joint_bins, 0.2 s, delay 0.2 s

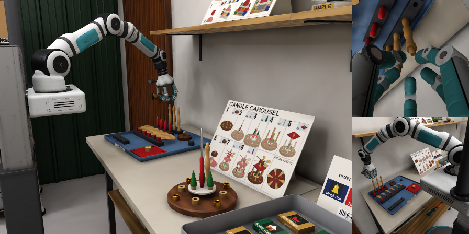R joints -31 57 62 -10 53 49, 704 349 196, 21 -4 -98, 95 -22 21, 30, tips 0 -23 146, 22 -7 147, 14 19 146, -14 19 146, -22 -7 146. Torso joints 816. Base. Camera -14 -1367 506, 39 89 -22, 91 -41 -2

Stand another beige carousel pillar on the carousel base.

128 128 127 129 128 127 49 128 128 128 128 128 128 128 128 128 128 128 128 128 128 128 128 128 128 128
